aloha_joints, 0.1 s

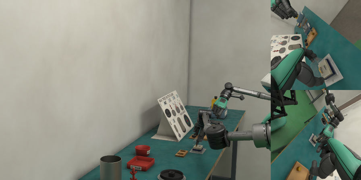R joints 101 77 -84 76 130 -87 -101, 502 -420 153, 30 8 -95, -11 99 5, 15, tips 17 26 106, 17 68 108, 7 43 74, -10 40 66, -22 39 59. L joints 84 1 -77 71 67 -57 -21, 550 -193 62, 31 3 -95, -11 99 0, 56, tips 15 -8 124, 24 -78 125, 6 -79 125, -10 -43 56, -22 -42 51. Torso joints 220. Base. Camera -75 1787 696, 46 -87 -16, -88 -47 1
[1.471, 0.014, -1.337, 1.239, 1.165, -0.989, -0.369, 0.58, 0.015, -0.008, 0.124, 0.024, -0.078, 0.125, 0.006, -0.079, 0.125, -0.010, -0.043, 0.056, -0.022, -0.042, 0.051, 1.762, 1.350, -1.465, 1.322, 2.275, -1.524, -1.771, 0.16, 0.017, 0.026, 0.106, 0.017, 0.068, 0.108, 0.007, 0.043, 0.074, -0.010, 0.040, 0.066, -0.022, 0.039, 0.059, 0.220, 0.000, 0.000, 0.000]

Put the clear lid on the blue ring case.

[1.468, 0.013, -1.338, 1.237, 1.164, -0.987, -0.371, 0.43, 0.016, -0.020, 0.124, 0.023, -0.072, 0.125, 0.006, -0.074, 0.124, -0.010, -0.042, 0.056, -0.022, -0.042, 0.051, 1.762, 1.350, -1.465, 1.322, 2.275, -1.524, -1.771, 0.16, 0.017, 0.025, 0.106, 0.017, 0.068, 0.108, 0.007, 0.043, 0.074, -0.010, 0.040, 0.066, -0.021, 0.039, 0.059, 0.220, 0.000, 0.000, 0.000]
